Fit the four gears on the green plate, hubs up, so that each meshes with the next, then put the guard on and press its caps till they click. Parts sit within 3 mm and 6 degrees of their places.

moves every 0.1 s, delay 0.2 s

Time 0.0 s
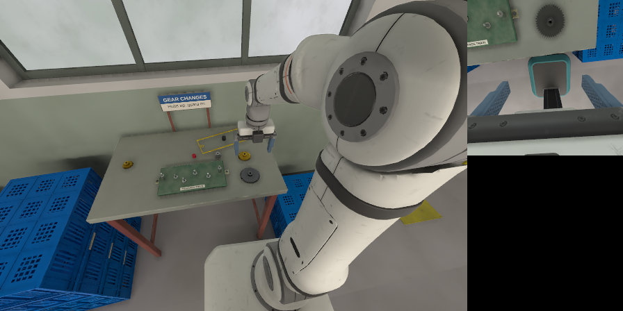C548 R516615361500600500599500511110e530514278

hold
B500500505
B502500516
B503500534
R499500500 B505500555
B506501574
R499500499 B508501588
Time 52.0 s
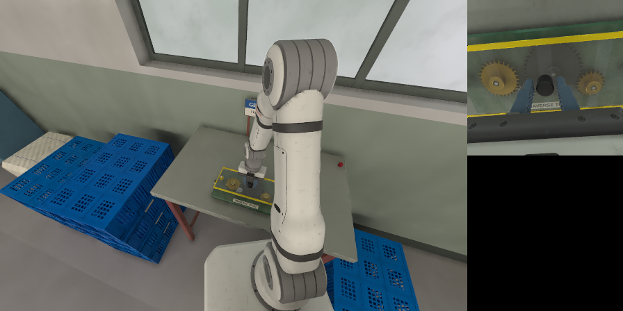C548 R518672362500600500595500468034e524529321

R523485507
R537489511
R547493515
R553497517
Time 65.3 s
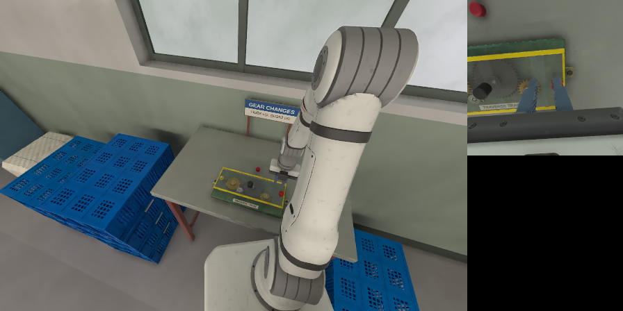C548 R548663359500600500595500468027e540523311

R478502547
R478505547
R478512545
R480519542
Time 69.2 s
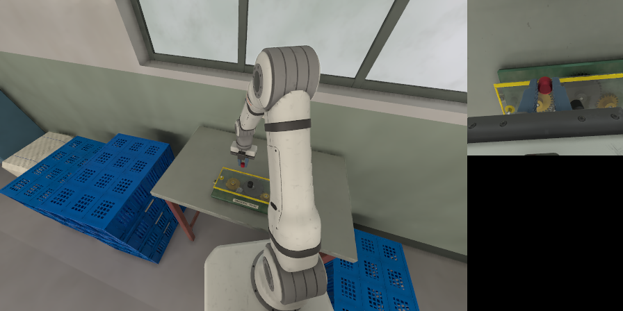C548 R507664384501600500595499468021e519533326

R458507481
R471509487
R483509492
R494506497
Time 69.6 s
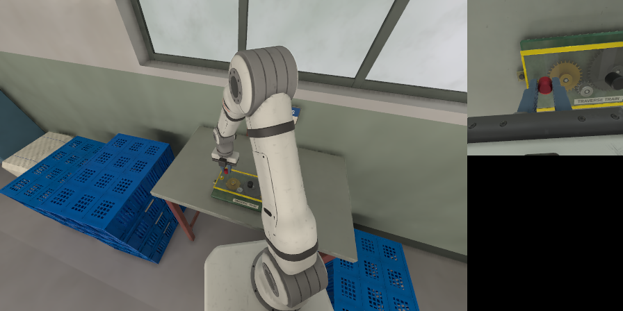C548 R488666375501600500595499468021e509532323

hold
hold
hold
hold
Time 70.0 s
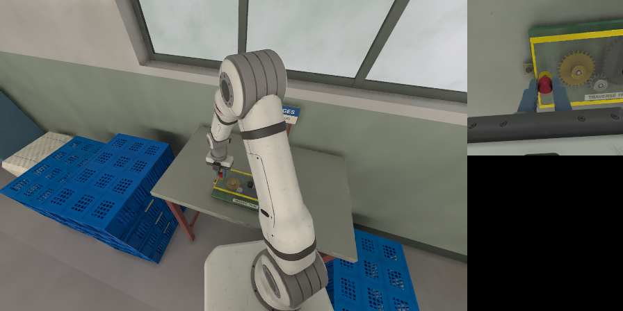C548 R483668373500600500595500468021e506534324

R500501500
R500503500
R500505500
R500506500
R500506500
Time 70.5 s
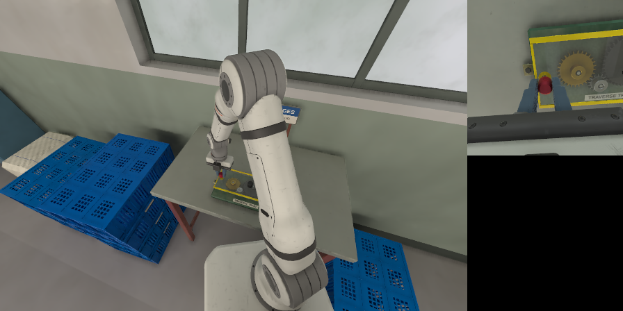C548 R483669373500600500595500468021e506534324

R500506500
R500507500
R500506500
R500506500
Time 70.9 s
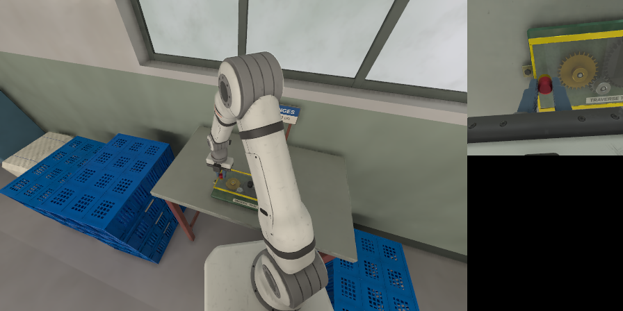C548 R483671373500600500595500468021e506535325

R500506500
R500507500
hold
R500500500
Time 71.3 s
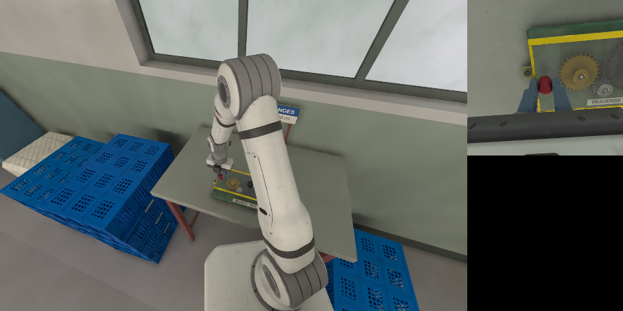C548 R483673374500600500595500468021e505536327

hold
hold
hold
hold
hold
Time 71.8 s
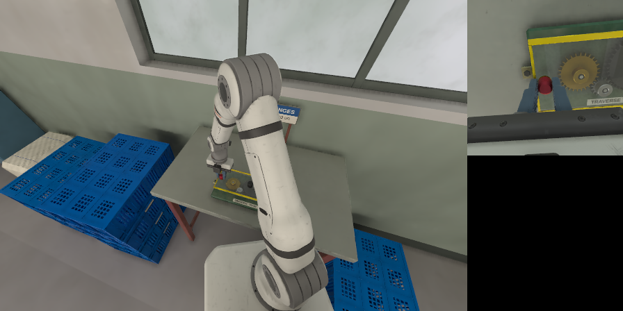C548 R483672373500600500595500468021e505536326

R500501500500500500510
hold
hold
hold
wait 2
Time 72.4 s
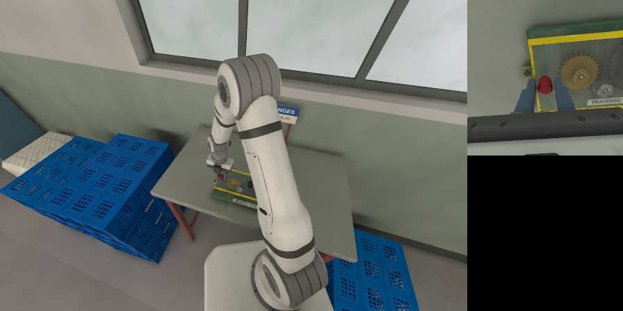C548 R483673373500600500595500468031e505536326

R500497500
R500493500
R500489499
R500489499
R500491500500500501469
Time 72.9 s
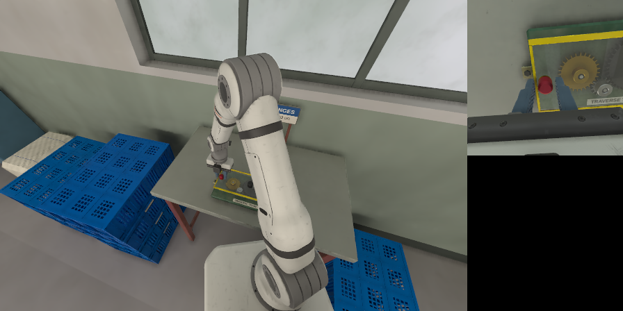C548 R484672373500600500595500468031e505536326

R500494500
R500497500
hold
R500501500
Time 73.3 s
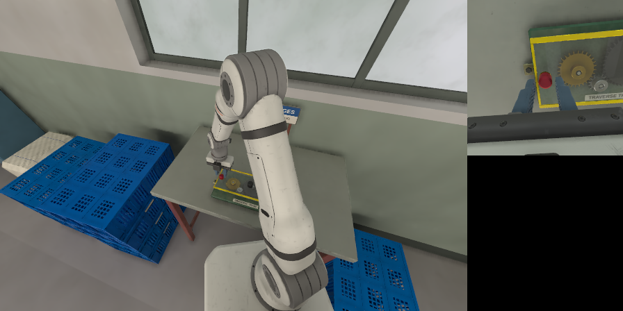C548 R483668373499600500595501468029e507533323

R500504500
R500507500
R500509500
R500512500
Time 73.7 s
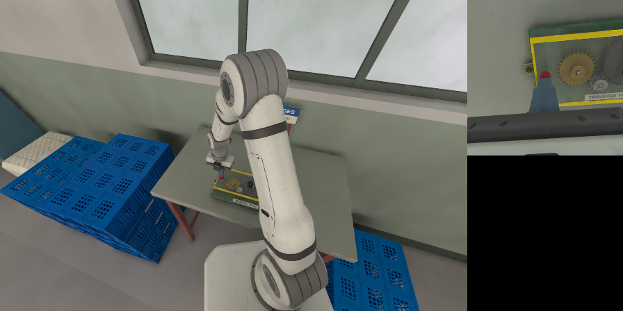C548 R483668373499600500595501468000e507534324

R500515500
R500516500
R500517500
R500515500
